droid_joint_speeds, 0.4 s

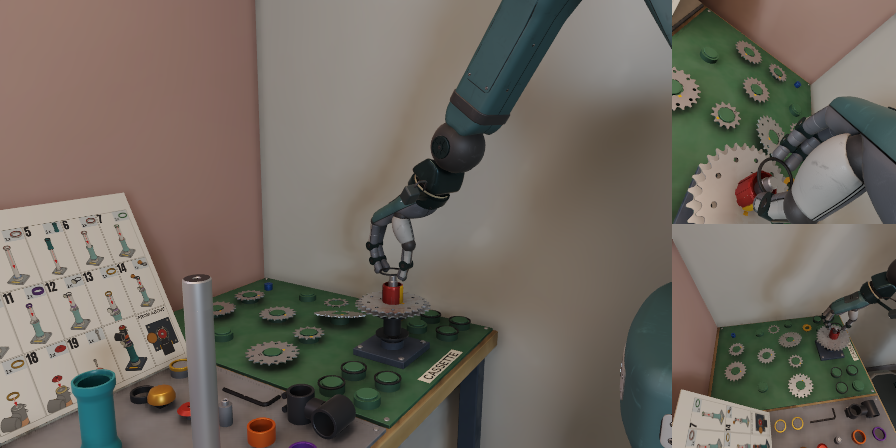R joints 16 19 128 -5 0, 534 -124 148, 2 0 -100, 96 -28 2, 35, tips 15 22 124, 21 72 125, 4 72 125. Torso joints 646. Base. Camera 91 632 405, 58 -79 -20, -81 -59 -1

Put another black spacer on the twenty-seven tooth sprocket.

[0.00, 0.09, 0.00, -0.07, 0.00, 0.79, 0.000, 0.000, 0.000, 0.000, 0.000, 0.000, 0.000, 0.000, 0.000, 0.000, 0.000, 0.000, 0.000]
